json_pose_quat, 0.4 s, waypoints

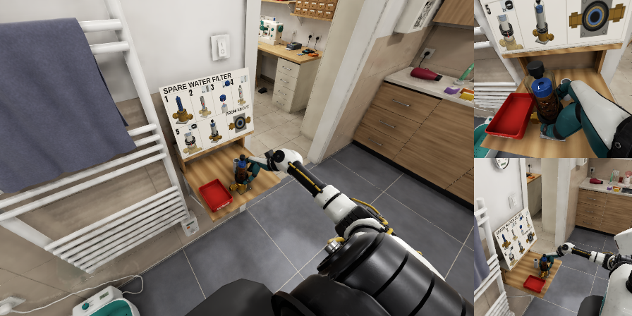R 489 -376 68, 11 69 -71, 99 -16 0, 53, tips 16 12 125, 24 80 126, 7 81 125, -10 43 56, -22 42 51. Base. Head -35 43. Camera 68 -52 684, 59 -41 -69, -57 -82 1
{"arm": {"position": [0.489, -0.376, 0.068], "rotation": [0.247, -0.704, -0.601, -0.288], "gripper": 0.053, "thumb": [0.016, 0.012, 0.125], "index": [0.024, 0.080, 0.126], "middle": [0.007, 0.081, 0.125], "ring": [-0.010, 0.043, 0.056], "little": [-0.022, 0.042, 0.051]}, "base": [0.000, 0.000, 0.000], "head": [-0.603, 0.744]}

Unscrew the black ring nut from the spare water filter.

{"arm": {"position": [0.491, -0.377, 0.069], "rotation": [0.308, -0.553, -0.740, -0.228], "gripper": 0.039, "thumb": [0.015, 0.020, 0.124], "index": [0.024, 0.077, 0.125], "middle": [0.006, 0.077, 0.125], "little": [-0.021, 0.040, 0.052]}}
